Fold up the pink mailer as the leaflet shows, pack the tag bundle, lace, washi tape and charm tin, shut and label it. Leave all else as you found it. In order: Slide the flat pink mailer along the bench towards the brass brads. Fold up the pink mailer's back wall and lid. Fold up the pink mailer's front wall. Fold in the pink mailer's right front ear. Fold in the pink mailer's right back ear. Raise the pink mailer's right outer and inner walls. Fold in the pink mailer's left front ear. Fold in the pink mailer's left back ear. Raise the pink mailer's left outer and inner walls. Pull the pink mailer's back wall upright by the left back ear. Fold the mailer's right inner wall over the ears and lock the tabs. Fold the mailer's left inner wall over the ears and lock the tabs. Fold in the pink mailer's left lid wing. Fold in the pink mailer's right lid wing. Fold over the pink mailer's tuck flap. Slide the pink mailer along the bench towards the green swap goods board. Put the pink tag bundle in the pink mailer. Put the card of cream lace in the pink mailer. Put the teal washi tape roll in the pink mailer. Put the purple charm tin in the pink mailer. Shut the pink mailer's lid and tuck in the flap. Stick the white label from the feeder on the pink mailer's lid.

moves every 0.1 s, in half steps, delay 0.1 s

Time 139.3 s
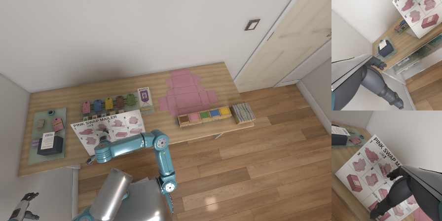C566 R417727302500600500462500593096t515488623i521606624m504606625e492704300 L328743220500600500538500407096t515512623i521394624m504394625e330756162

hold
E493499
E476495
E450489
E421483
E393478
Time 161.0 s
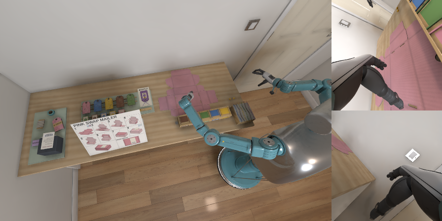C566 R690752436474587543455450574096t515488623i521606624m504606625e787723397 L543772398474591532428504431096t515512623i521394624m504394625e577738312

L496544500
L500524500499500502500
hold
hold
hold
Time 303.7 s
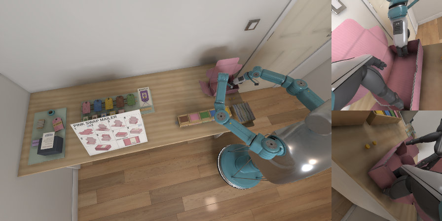C566 R657781441509596527402514484004t513545623i521564623m504564623e735725398 L618765432499600499452499412096t515512623i521394624m504394626e596733344

R501520498
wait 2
R500522500500500488500
R498524499502500480500
R498526499505500475500
R498528499504498477500
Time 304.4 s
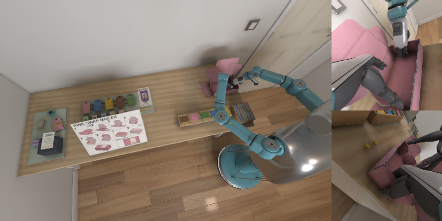C566 R657782441514595528403519484004t513545623i520563623m504564623e732724396 L618765432499600499452499412096t515512623i521394624m504394626e596733344

R501528498501498482500
R503528499499500490500
hold
hold
hold
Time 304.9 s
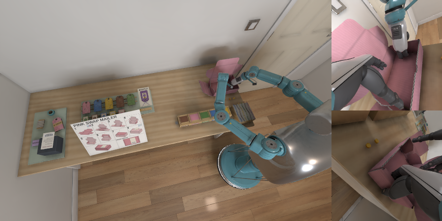C566 R656782441524593530406529485004t513543623i520562623m504563622e725722393 L618765432499600499452499412096t515512623i521394624m504394626e596733344

R504524500506498506500
R504520500512496516500
R504516500515496522500
R503512499515496522500e566504522
R502508501515496522500
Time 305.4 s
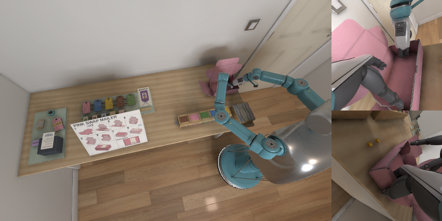C566 R656782441511592538403518485004t513544623i520562623m504563623e736723398 L618765432500600499452499412096t515512623i521394624m504394626e596733344

R500504500516496525500
R501500498516498525500
R502496497514498524500t506526485i500485495m500494497
R499496497510498515500
hold
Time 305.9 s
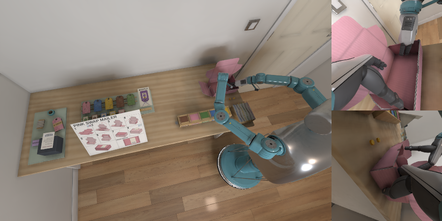C566 R656781441491586550401499484003t513546623i521563624m504565624e749725401 L618765432500600499452499412096t515512623i521394624m504394626e596733344

R498502499502498501500
R500502500t506525487m500492497
hold
hold
R500504500
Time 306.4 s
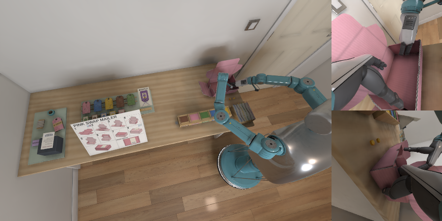C566 R656780441490586550401498483004t513546622i522563624m504565624e751725401 L618765432500600499452499412096t515512623i521394624m504394626e596733344

R500510500
R500514500
R500516500
R500518500
R500524500
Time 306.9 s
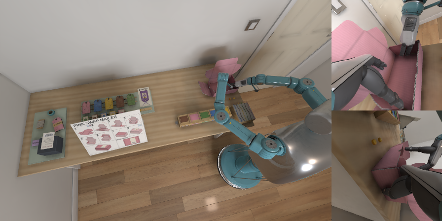C566 R656782441489586551401498483003t513546622i522563624m504565624e751726401 L618765432499600499452499412096t515512623i521394624m504394626e596733344

R502528501
R502534501t506527486i499486496m501495498
R502538501
R501540503
R501542503
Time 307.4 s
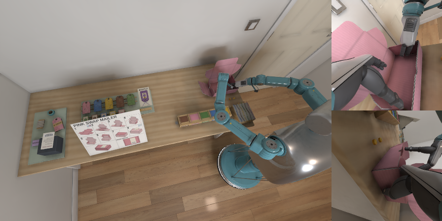C566 R655782440488585551402496483003t512545623i521562623m504565624e751727401 L618765432499600499452499412096t515512623i521394624m504394626e596733344

R501544503
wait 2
R502544504t507524488i500490497m500496499
Rt506521490i500492498m500497499
Rt506519491i500493498m500498499
R501546503t506518492i500494499m500499499
Rt506517493i500495500m500499500
Rt506516493i500496500
hold
R502546504t506516494i500497501
Rt506516494m500500499
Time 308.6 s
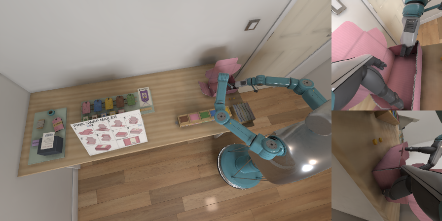C566 R655783440487585552402495483005t511543623i520561622m504564624e751728401 L618765431499600499452499412096t515512623i521394624m504394626e596733344

hold
Rt506516494
Rm500500501
hold
Rt505514495i501499501m500501501 Lt500498501i500503501m500503500
Rt505512496i501501501 L493506505501504503500t500492501i500508501m500509500
Rt505510496i501502501m500502500 L487506506504508505500t500489501i500511501m500512500
Rt505509497i501503502 L482506508508510507500t500487501i500512500m500511500
Rt505508497m500502500 L479508509508514509500t500490501i500511500m500511500
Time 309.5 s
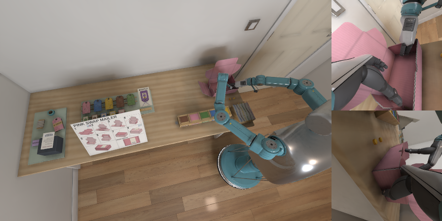C566 R655783440487585552402495483006t511542623i519561622m504566624e751728401 L617765432497600502449500414086t515505624i521404626m504403626e596733344

R505544503t504507498i501503503 L479508509507516511500i500511500m500512500
Ri501504503 L479508509508514509500i500512500m500512500
Rt504507498 L480508507508514509500t500499498i500511500m500512500
L478510506508514509500t500494499i500511500m500512500
Rt504507498 L477508508510516510500t500492500i500505500m500505500
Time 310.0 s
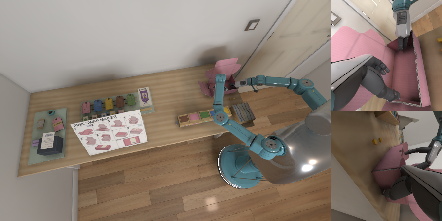C566 R655783440487585552402495482007t512541623i519560622m504567624e751728401 L612766433488599511438501422059t515495625i521422626m504421626e595733342

L477508508510516510500t500490500i500504500m500505500
L477510508507514511500t500490500
L478510506507514511500t500490500
L478512506508514509500t500498499i500503499m500502499
L480514507508514509500t500499500i500501500m500500499
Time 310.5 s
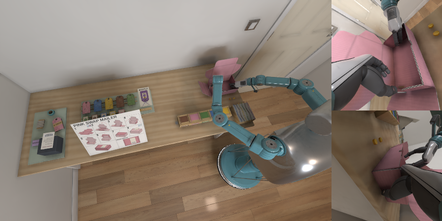C566 R655783440487585552402495482008t512541623i519560622m504567624e751728401 L606767434481596521428501431039t515481625i521427626m504428626e593734341

L482522508507512508500t500498500
L487530506504508505500m500499500
L493536505
L495538504t500498500
L497532505500500500500
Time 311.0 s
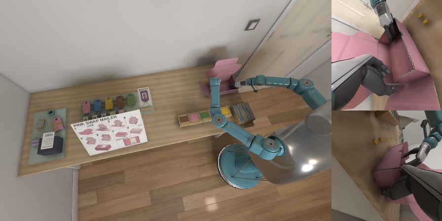C566 R655783440487585552402495482008t512541624i519560622m504567624e751728401 L603773435478594527423500437037t515480625i521428626m504427625e593737339

L500526504
L500516504
L500508504
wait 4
L496506507
L498508508
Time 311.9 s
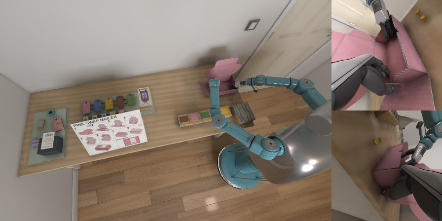C566 R655783440487585552402495482008t512541624i519560622m504567624e751728401 L603776435478594527423500437036t515479625i521428626m504427625e593739339

hold
hold
Lt500498500i500501500
Lt500494500i500506500m500504501
L501504505
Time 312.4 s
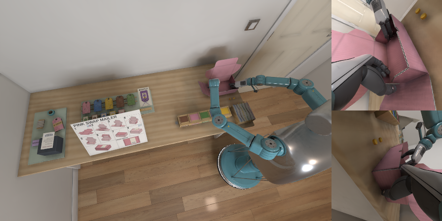C566 R655783440487585552402495482008t512541624i519560622m504567624e751728401 L603777435478594527423500437035t515478625i521429626m504427625e594739339

L503504506t500494500i500506500m500505501
L503504506t500494500i500506500m500506500
L502506508t500494500i500506500m500506500
L502506508t499495500i500506500m500506500
L502504508t499494500i500506500m500506500
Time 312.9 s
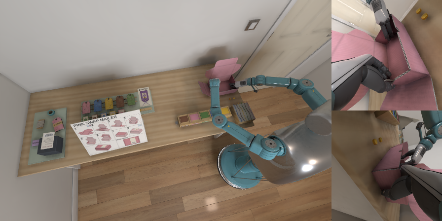C566 R655783440487585552402495482008t512541624i519560622m504567624e751728401 L604777436478594527423500437018t516470625i521438626m504436626e594739340

L503504506t500494499i500506499m500506499
Lt500493499i500506499m500506499
L501506505t500500499i500506500m500506500
L500504507t500501500m500505500
Li500504500m500505500
